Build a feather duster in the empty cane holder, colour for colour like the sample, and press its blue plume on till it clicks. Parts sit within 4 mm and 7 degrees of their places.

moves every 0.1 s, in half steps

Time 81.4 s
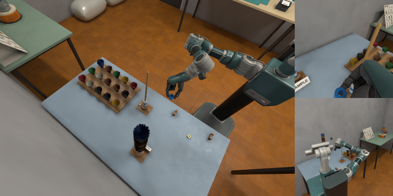C560 R543654345491589455402500520011t517528625i515562626m507545564r490543557l478541552e587644437

R458430582500512500500l501499502
R450426576500512500500
R441424562500512500500
R434422549502512501500
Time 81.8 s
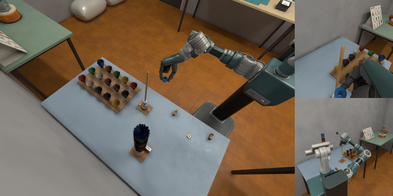C560 R532639361487589456404500528010t517528625i515562626m506544567r490542560l479540554e589642440

R428422528502512501500i501492498m500500501e486464461
R429428512502512501500t500507498i501491497
R439442500502510501500t500508498m500501499r500500499l500501499
R457460495500508500500t500510498i501490497r500500498
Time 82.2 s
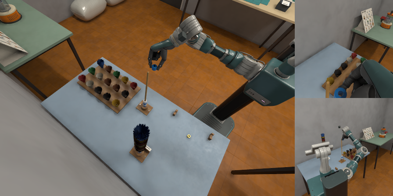C560 R517625365485589458406501535010t517527625i515561626m506544567r490542559l479540554e586634430

R478478494t501511498m500501498l500501498
R494490498t501510498i501492498m500500498r499501498
R502498501500502503500t501506499i501494498m500500499r500500499
Rt500505499m500499501r500500501l500499501
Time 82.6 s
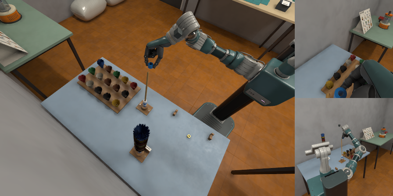C560 R513622365484589458407501537010t517528625i515562626m506545565r490542557l478541552e585632427

Rm500499502r500499502l500499502
R504498495m500500502
R500496482
R498494469
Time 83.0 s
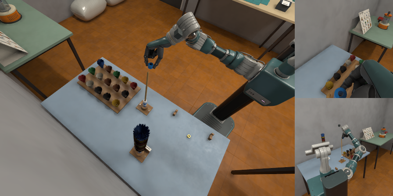C560 R513622364483589458407500537011t517527625i515561626m506544567r490541559l478540554e585631426

R498496466
R498498475
R498500487
R500504497
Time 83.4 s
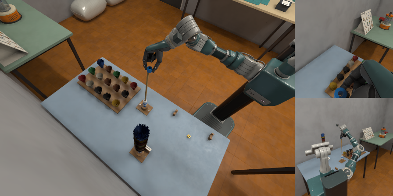C560 R512622358483589458407500537011t517527625i515561626m506544567r490541559l478540554e584630421

R502506501
R502508501
R502508501
R503508500
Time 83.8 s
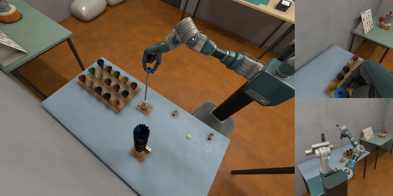C560 R511623358483589458407500537011t517527625i515561626m506544567r490541559l478540554e584631422

hold
hold
hold
R503524500
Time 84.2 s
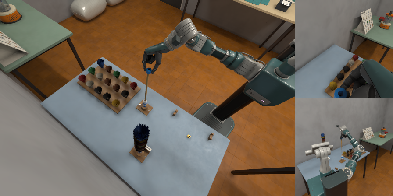C560 R511624358483589458407500537011t517527625i515561626m506544567r490541559l478540554e584632423

R503554500
R502584501
R503600500
R503608500
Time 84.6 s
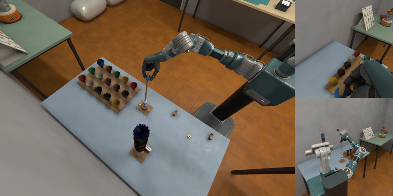C560 R511640358483589458407500537011t516527625i515561626m506544567r490541559l478540554e584639429

R503610500
R503612500
R503612500
R503612500
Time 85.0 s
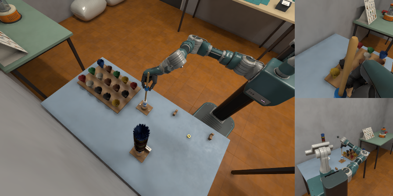C560 R511661358483589458407500537011t516527625i515561626m506544567r490541559l478540554e587647436

R503610500
R503608500
R503598500
R503576500
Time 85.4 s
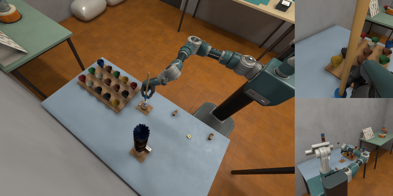C560 R511687358483589458407500537011t516527625i515561626m506544567r490541559l478540554e588652439

R503552500t500505499i500495499m500500501r500500501l501500501
R503524500t500502500i500498500l500500501
Rt500499500i500501500m500500499r500500499l500500499
R503498500t500498500m500500499r500500499l500500499
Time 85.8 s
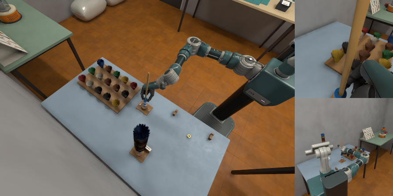C560 R511694358483589458407500537012t516527625i515562626m506544568r490541560l478540555e588653440

Rt500498500i500502500
Rt501498500i500502500
Rt500495500i500507500m500500501r500500501l500500501
Rt499494499i499509499m500500502r500500502l500500502
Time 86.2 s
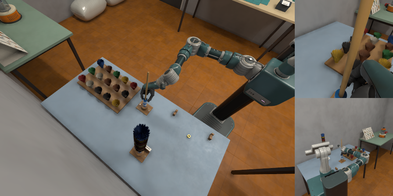C560 R511694358483589458407500537017t517523625i515566626m506544567r490541559l478540554e588653440

Rt499497499i500507499m500500502l500500503
Rt499500500m500500502r500500502
Rm500500505r500500502
Rm500499505r500500502l501500502
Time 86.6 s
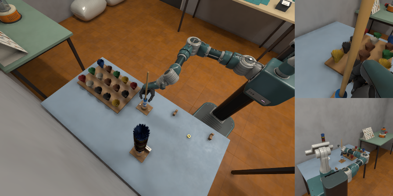C560 R511694358483589458407500537023t515521625i515573625m506544570r490541562l478540557e588653440

Rr500500502
Rr500500502
Rr500500502l500499501
R504496501t500499499
R510490519r500499501
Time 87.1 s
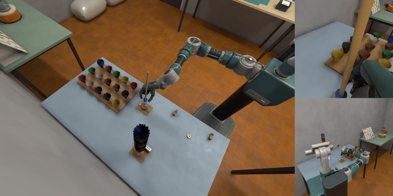C560 R511694358483589458407500537022t515521625i515573625m506543574r490541565l478539559e588653440

R524484537r500499501l501500501
R554480536
R583482517
R598492485
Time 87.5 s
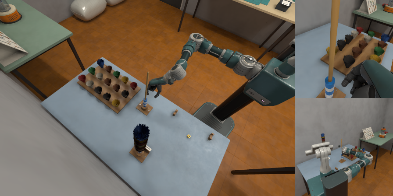C560 R524691364483589458407500538023t515520624i515573625m506543574r490540566l479539560e594652448

R603504457500498500500
R601514439e486500483
R596520432e477500469
R593522430
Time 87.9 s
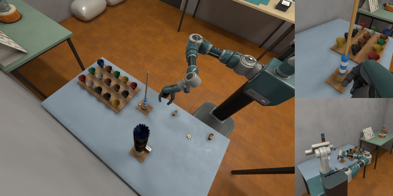C560 R544694351483589458407500537023t515520624i515573625m506543574r490540566l479539560e592652445

R591526428
R587530427
R584532425
R584536425
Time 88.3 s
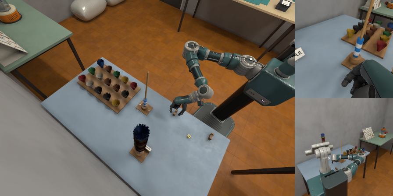C560 R562700336483589458407500537023t515520624i515573625m506543574r490540566l479539560e584655431

R581536425e472522401
R578540425e477524398
R577542424e484528393
R576548425
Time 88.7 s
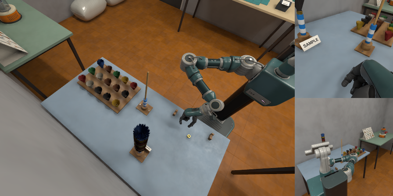C560 R577709320483589458407499537023t515520624i515573625m506543574r490540566l479539560e579661409

R570548428e499526398
R555542442e502504412
R541530459e504482429
R523516477e502484462
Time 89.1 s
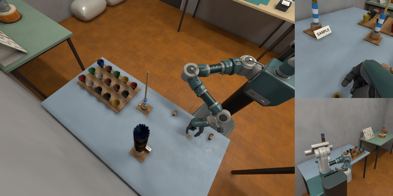C560 R587717309483589458407499537023t515520624i515573625m506543574r490540566l479539560e579663390

Re499494492
hold
hold
R494514500
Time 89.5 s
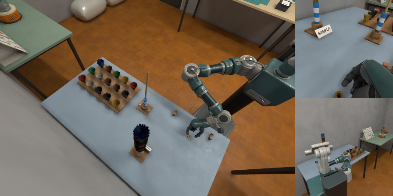C560 R588718309483589458407500537023t515520624i515573625m506543574r490540566l479539560e579662388

R486528501
R487536499
R494534500
R501522498
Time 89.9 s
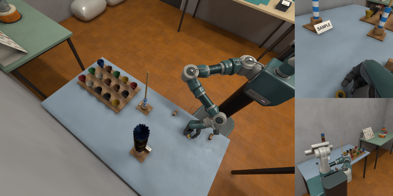C560 R585724308483589458407500537023t516520624i515573625m506543574r490540566l479539560e579665389

R503508500
Rt499504500i500496500
Rt499503501
hold
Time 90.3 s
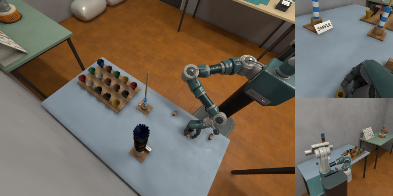C560 R586724308483589457407500537020t516521624i516570625m506543574r490540566l479539560e579665389

Rt499504500i499496500
Rt499504500i500496500
Rt499505500i500496500
Ri500495500
Rt499506500i500496500
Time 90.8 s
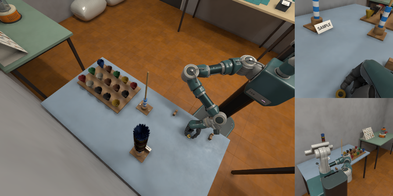C560 R586724308483589457407500537017t516522625i516566625m506543574r490540566l479539560e579665389

Rt499506500i500495500
Rt498507499i500495500
R499510502t498508499i500495500
R499510502502502501500i500495500
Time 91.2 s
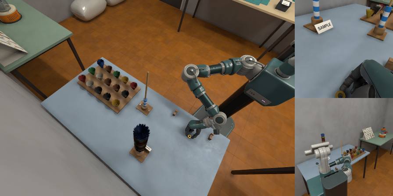C560 R586724308484589457407500536011t517525625i516560626m506543574r490540566l479539560e579665389

Rt498507499i500495500
Rt498504499i500498499
Rt499508498i501494498m500500499r500500498l500500498
Rt499511497i501492497m500500497r500500497
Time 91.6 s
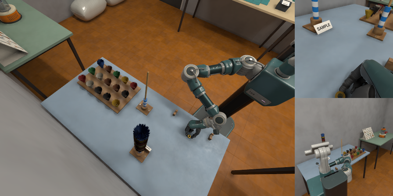C560 R585724308483589457407500537009t517527625i516558626m506543573r490540565l479539559e579665389

R497498503r500500497l501500497
R491480508i501491497m500500497r500500497
R474454517m500500497r500500497l501500498
R457430531t501507499i501494498m500500497r500500497l500500498
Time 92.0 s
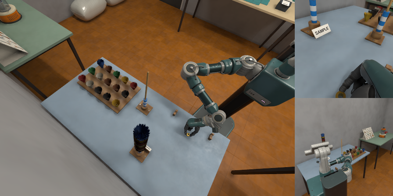C560 R582720310483589458407500537008t515528624i516558625m507543570r490540562l479539556e579662392

R446418541t501505499i500496499m500500497l500500498
R442414545i501496499m500501498r500501499l500501499
R441414547
R441414549i501495498
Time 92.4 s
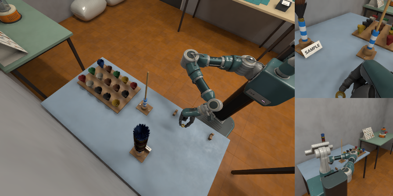C560 R569701321483589458407500537009t515528624i516559626m507544567r490541560l479540554e578653408

R443416554
R444416555
R446416556t502505499m500499501
R447416558
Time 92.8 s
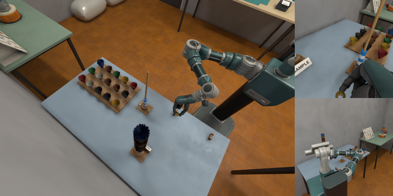C560 R557683333483589458407500537008t516528624i516559625m507544567r490541560l479540554e582647424

R450416560
R452418562
R451418563
R452418564
